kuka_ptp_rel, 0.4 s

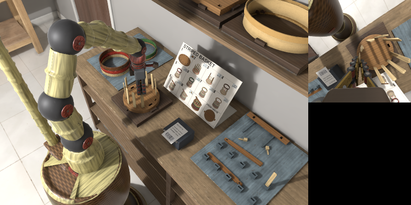R joints -11 -5 27 112 -1 46 -133, 451 77 194, -1 -2 -100, 59 81 -2, 4. Torso joints 205. Base. Camera -149 -652 1223, 44 47 -77, 70 -71 -3

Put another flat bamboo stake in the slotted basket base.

PTP_REL {A1 0.01, A2 0.56, A3 0.71, A4 0.09, A5 -0.03, A6 -1.36, A7 0.03}
GRIP(0.0)
